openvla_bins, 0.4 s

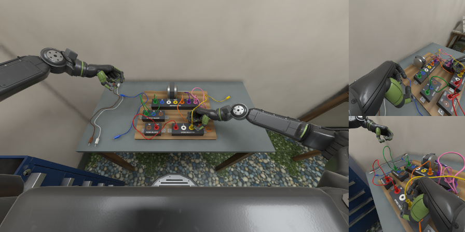R 81 46 588, -63 71 31, -55 -70 46, 13, tips 17 27 108, 18 66 108, 6 44 74, -10 41 66, -22 40 59. L -252 -141 553, 53 65 54, -42 76 -50, 12, tips 17 -28 107, 17 -66 108, 6 -44 74, -10 -40 66, -22 -39 60. Base. Head 0 56. Camera 586, 0 -56 -83

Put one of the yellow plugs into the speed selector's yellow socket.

150 107 107 128 128 128 31 128 128 128 128 128 128 128 128 128 128 128 128 128 128 128 128 121 118 128 128 128 33 128 128 128 128 128 128 128 128 128 128 128 128 128 128 128 128 128 128 128 128
